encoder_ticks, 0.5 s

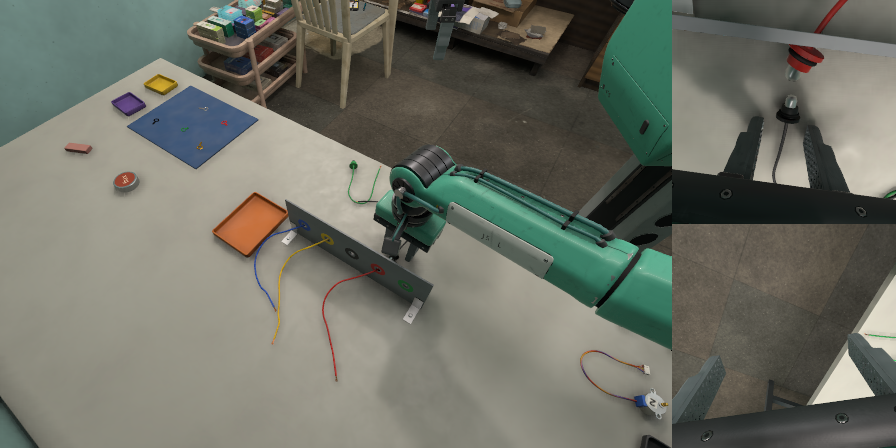R joints 107 31 -87 101 -74 99 -109, 548 -97 225, 0 0 -100, 0 100 0, 110. L joints 94 49 -103 96 92 -79 -80, 621 286 15, 1 -1 -100, 80 -60 1, 36. Torso joints 511. Camera 728 624 589, 3 -56 -82, -100 -3 -1
3261,2397,1063,3192,1209,3173,813,110,3120,2602,882,3136,3090,1144,1132,36,511

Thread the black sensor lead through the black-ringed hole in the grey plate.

3261,2397,1063,3191,1209,3173,813,110,3144,2589,905,3133,3112,1105,1084,36,511
